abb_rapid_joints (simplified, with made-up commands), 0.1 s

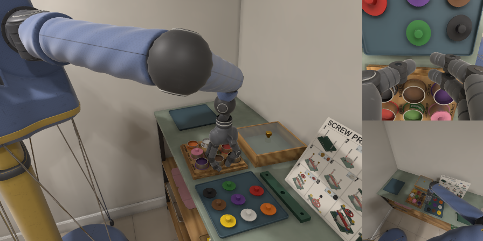R joints 96 82 -120 113 -68 -8 -35, 526 -596 93, -1 1 -100, -90 44 1, 20, tips 0 -22 176, 15 20 178, -15 20 178. Torso joints 873. Camera -100 -1161 749, 53 70 -47, 77 -63 -6
MoveAbsJ [96.3,81.8,-120.2,113.2,-67.5,-8.0,-34.5], v10, fine, tool0;
g_MoveTo 20.0;
Set_thumb [0.0,-22.1,176.0];
Set_index [15.2,20.4,177.8];
Set_middle [-15.2,20.3,178.4];
Set_torso [872.6];

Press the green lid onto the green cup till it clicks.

MoveAbsJ [94.7,83.4,-120.0,110.0,-65.9,-8.1,-39.3], v300, fine, tool0;
g_MoveTo 20.2;
Set_thumb [0.0,-22.0,176.1];
Set_index [15.2,20.3,177.8];
Set_middle [-15.2,20.2,178.4];
